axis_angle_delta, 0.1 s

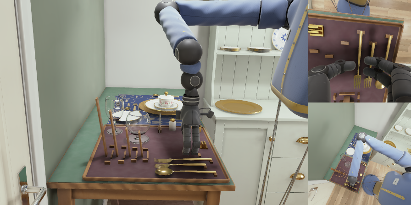R 492 150 47, -2 8 -100, -19 98 8, 19, tips 0 -22 158, 15 20 160, -15 20 160. Base. Camera 475 1110 510, 15 -95 -28, -99 -16 3

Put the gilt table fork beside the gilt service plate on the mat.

position: -0.2 0.1 -0.8; rotation: 1.00 -0.03 0.06 0.1; gripper: 1.5; thumb: 0.0 0.4 0.0; index: 0.0 -0.4 0.0; middle: 0.0 -0.4 0.0
base: 0.0 0.0 0.0
